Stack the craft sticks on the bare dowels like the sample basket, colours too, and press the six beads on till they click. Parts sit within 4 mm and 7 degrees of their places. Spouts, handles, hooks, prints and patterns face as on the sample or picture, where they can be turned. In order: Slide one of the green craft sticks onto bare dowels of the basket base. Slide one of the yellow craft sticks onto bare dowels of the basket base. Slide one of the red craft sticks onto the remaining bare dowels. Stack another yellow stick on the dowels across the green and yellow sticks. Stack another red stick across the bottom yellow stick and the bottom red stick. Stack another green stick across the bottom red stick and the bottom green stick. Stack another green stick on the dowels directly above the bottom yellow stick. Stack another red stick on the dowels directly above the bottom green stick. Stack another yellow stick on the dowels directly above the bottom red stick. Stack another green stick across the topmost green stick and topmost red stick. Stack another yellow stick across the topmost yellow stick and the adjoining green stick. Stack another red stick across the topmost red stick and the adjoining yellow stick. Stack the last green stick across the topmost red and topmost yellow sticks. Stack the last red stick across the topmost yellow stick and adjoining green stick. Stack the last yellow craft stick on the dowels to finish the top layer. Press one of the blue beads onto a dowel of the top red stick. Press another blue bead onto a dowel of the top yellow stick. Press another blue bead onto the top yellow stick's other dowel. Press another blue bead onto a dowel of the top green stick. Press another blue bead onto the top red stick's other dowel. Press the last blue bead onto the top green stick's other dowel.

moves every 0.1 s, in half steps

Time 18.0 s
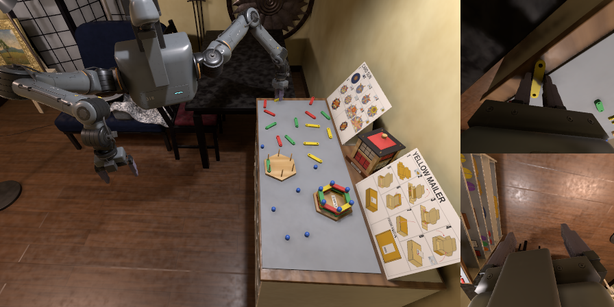C548 R385685388500600500404500472094e320601421 L564749589499598478563484424026e512624592

hold
L500500500
hold
L500498500
L500486500
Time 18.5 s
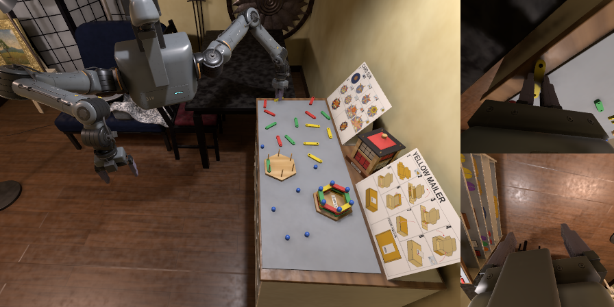C548 R385685388500600500404500472094e320601421 L564748589499598478563483424017e512624592

L499470498
L499446487502502500500
L500430469504504499500
L497442439504504499500
L495468412504504501500
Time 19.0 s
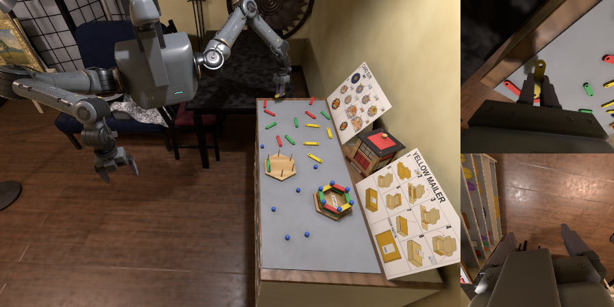C548 R385685389500600500404500471094e320601421 L563734579500598481562486423017e508612590

L495486398
L494492393502502500500e513496489
L494494395504504501500e517500490
L496494396504504501500
L496494396502504499500
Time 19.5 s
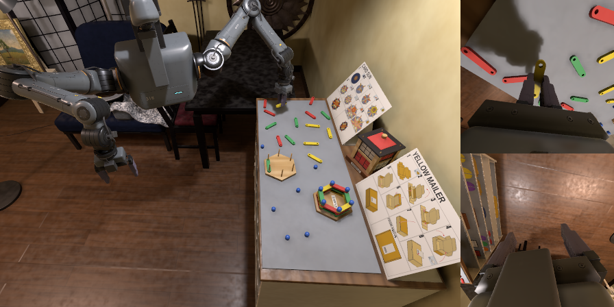C548 R385684388500600500404500472094e320601421 L562732553499599485559488420017e513610586

L493494397502504499500
L493494397504502501500
L496494396504502501500
L496494396504504499500
L493494397e548528465
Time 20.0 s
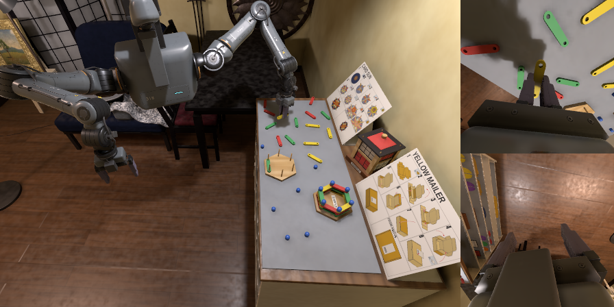C548 R385685388500600500404500472094e320601421 L560731524499599488557491418017e525613577

L494494395504502501500e553540462
L496492396504504501500
L496494396504504499500
L495494398504502499500
L494494395504502499500
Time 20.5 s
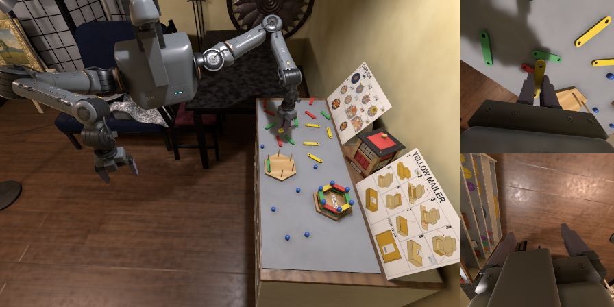C548 R385685388500600500404500472094e320601421 L558728493499600492554494416017e539624563

L494494395504504499500
L496494396
L496494402502502499500
L496496435502502499500
L496498466502502500500
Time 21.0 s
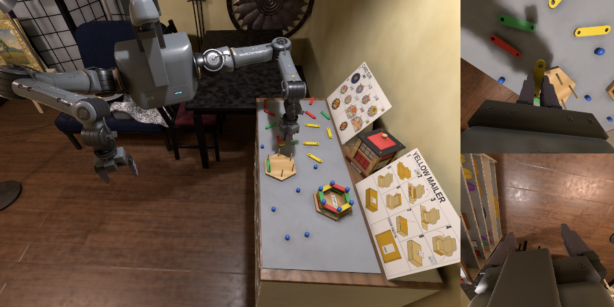C548 R385684388500600500404500472094e320601421 L556727469499600495552496415017e549642544

L500500484
L500500485
L498498483
L500498484
L500500485
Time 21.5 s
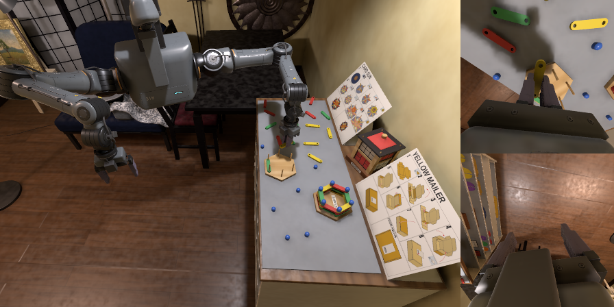C548 R385685388500600500404500472094e320601421 L556727465499600496552497415017e551646539

L498502483
L498500483502502500500e505510481
L500498484e505506481
Re500500502 L501498482e503490480
L498500483500500498500e504488483
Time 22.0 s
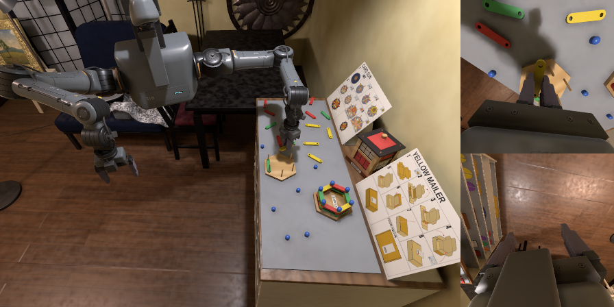C548 R385685388500600500404500472094e320600421 L556727461499600496551498414017e551648535

Re500498502 L500496461500500498500e505486458
L499496423502502499500e508488420
L496502404504504499500e504488396
L494508403504504499500e497484392
Re500498500 L495508422e490478411
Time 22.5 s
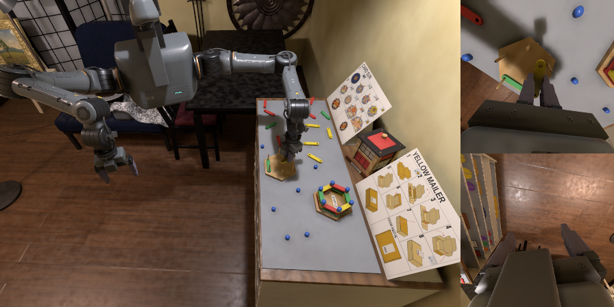C548 R385684388500600500404500472094e320600422 L554728439499600499549500413017e551644513

L497508448e488480441
Re498506500 L499504471500500500500e492488467
hold
hold
hold
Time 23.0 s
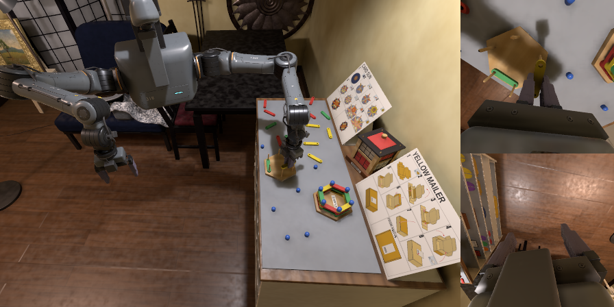C548 R385685388500600500404500471094e320601421 L554728434500600500549500413017e550641504

hold
L500506498500500498500
L500512498
L500514498e498494493
L500514500e498490493
L500518500
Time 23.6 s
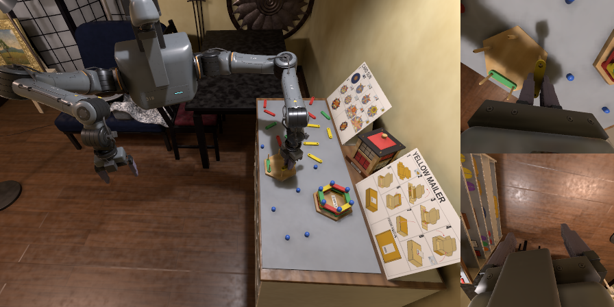C548 R385685388500600500404500472094e320601421 L554731434501600500549500413017e550640503

L500524502
L500536500
L500542500
L500544500
L500540500
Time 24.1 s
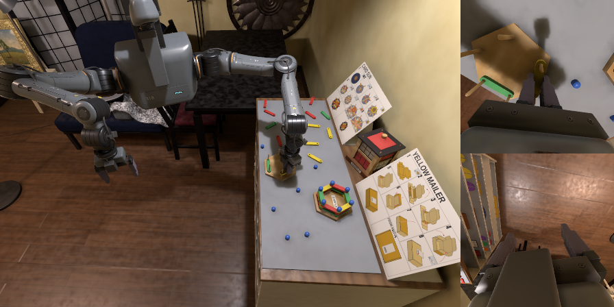C548 R385685388500600500404500472094e320600421 L554741434500600500549500413017e549644501

L500528500
L500516500
L500508500
hold
hold
L500500500
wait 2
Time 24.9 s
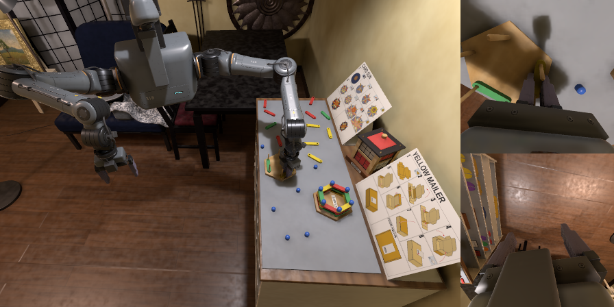C548 R385685388500600500404500472094e320600421 L554745434501600500549500413017e549645500

hold
L500500500500500500515
hold
hold
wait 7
L500496500
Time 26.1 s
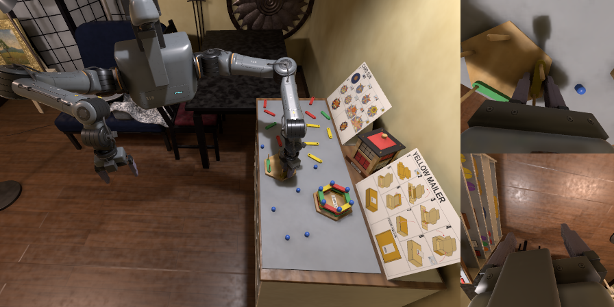C548 R385685388500600500404500472094e320600421 L554745434501600500549500413032e549645500

L500482500
L500462500500502500500
L502434500500506500500
L507422512502512499500
L518436535503524497500e507464539
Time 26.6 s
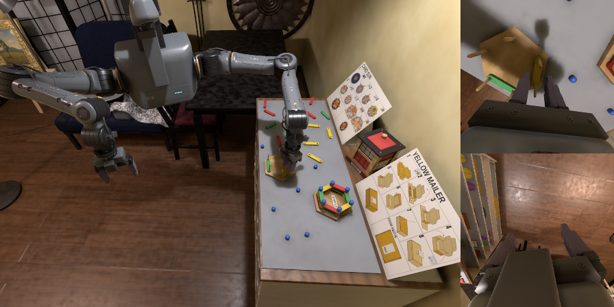C548 R385685388500600500404500472094e320600421 L555732435501600500545500411032e550641504

L528462561503532497500e509476556
L537486584503534497500e511500579
L542504595501534496500e507516593
L544508596501534496500
L542508595501532494500
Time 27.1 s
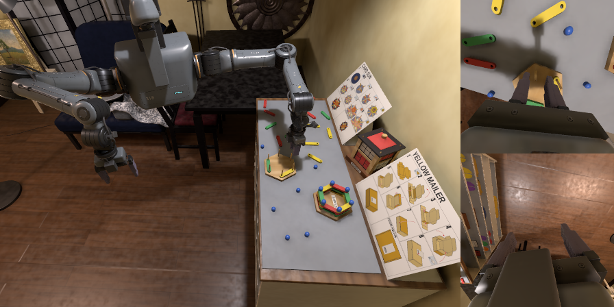C548 R385685389500600500404500471094e320601421 L565728457505600500514500401032e552641526

L544508596501532494500
L544508596501534496500
L544508596499534496500
L544508594499532496500
L544508596499532496500e472512579
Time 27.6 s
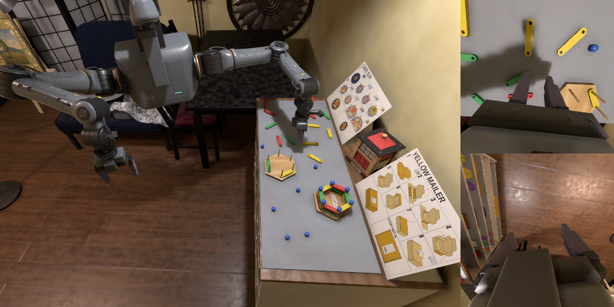C548 R385685388500600500404500471094e320600421 L576730480509600498486499401032e547649551

L544508596500534494500e468494577
L544506596500534494500e468476570
L544506594499534496500e468476560
L544506594499534496500e470482554
L544506594497534495500e468490552
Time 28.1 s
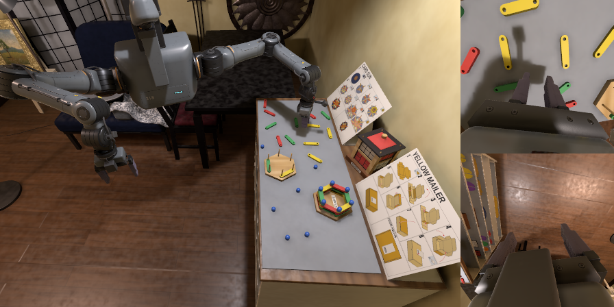C548 R385685388500600500404500472094e320600421 L590732509512599493453500412032e538645569

L542506593497534495500e468492544
L542508593497532495500e472496536
L542510593497534495500
L541514591497534497500
L538522584497532497500
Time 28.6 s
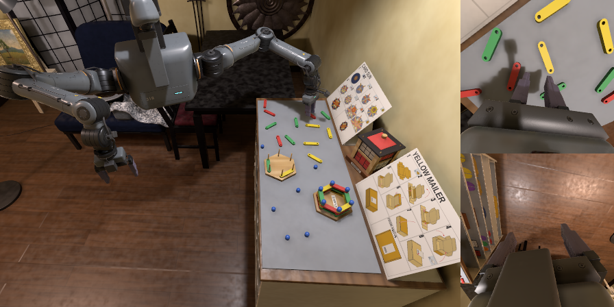C548 R385685388500600500404500471094e320601422 L602735535512598486428500431032e532643578

L532526570497528497500
L521524547499520498500
L512516526500510498500
L504508509500504498500
hold
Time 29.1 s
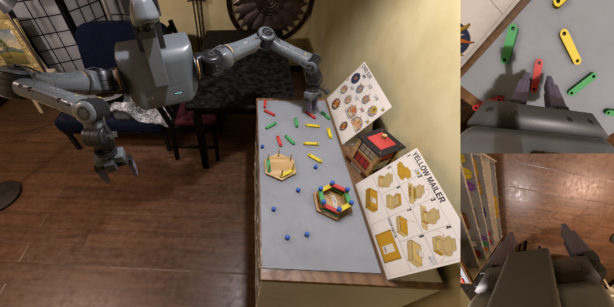C548 R385685388500600500404500472094e320601421 L608740546512598483418500443032e533643577

L500500500500500500500
hold
hold
L500510500
L500520500
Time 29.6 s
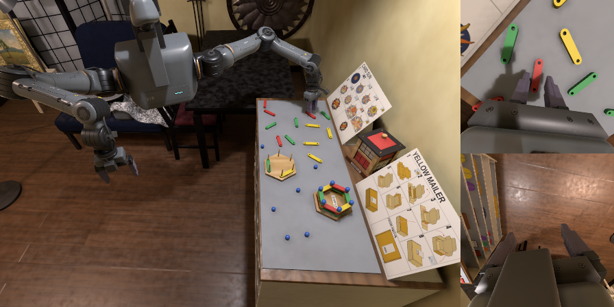C548 R385685388500600500404500472094e320601421 L608740546512598483417500443032e533643577

L500528500
L500532500e505518495
L500528500
L500520500
L500510500
